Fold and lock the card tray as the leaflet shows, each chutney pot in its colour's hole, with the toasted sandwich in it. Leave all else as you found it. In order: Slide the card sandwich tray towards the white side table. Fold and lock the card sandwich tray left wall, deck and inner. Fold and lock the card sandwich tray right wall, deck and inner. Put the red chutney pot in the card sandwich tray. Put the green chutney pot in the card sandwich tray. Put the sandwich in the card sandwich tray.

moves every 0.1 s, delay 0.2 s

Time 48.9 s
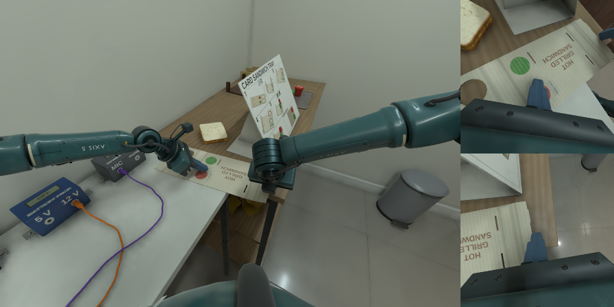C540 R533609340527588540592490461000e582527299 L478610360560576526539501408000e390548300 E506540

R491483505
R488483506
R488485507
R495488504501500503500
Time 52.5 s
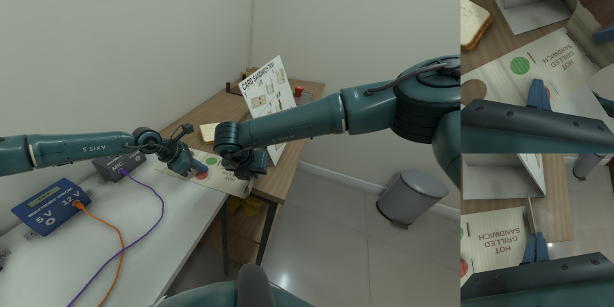C540 R519603346539585534589474462001e563526303 L478611360560576526539501408000e391548300 E506540

R506515500494500485500
R505514500495499487500
R503511501494499487500
R501507502495500487500
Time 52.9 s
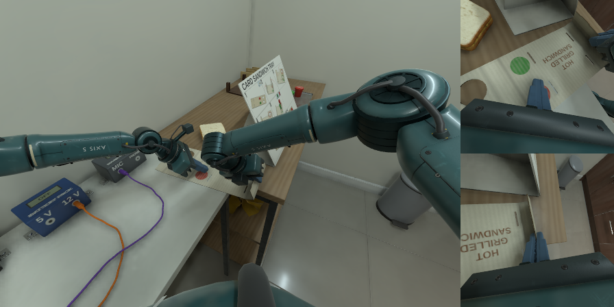C540 R522607345555579528582455465001e553530304 L478611360560576526539501408000e391548300 E506540

R501500502499500497500
R502494502504500510514
R501490502506500517500
R499490502507500517500
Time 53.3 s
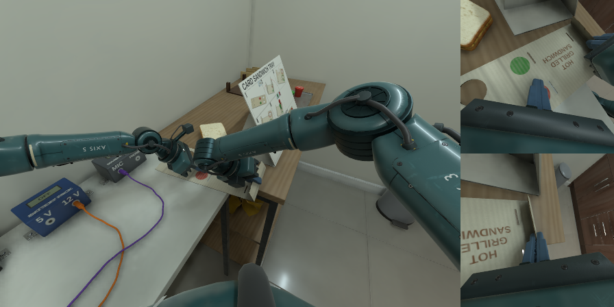C540 R522609345563574524577445467001e546534304 L478611360560575526539501408000e391548300 E506540

R497489502506500514500
R498489502504500510500
R499493502501500506500
R499498502500500502485
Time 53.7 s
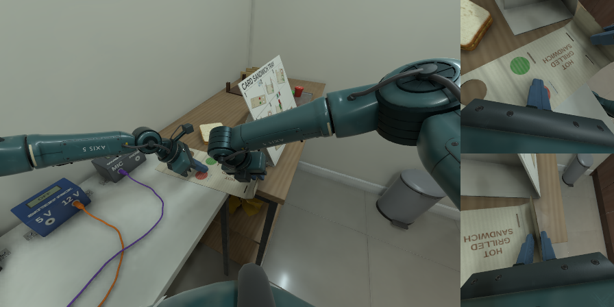C540 R521604345546583532587466463015e558527304 L478611360560576526539501408000e390548300 E506540

hold
hold
R501501501
R502501501499500499500
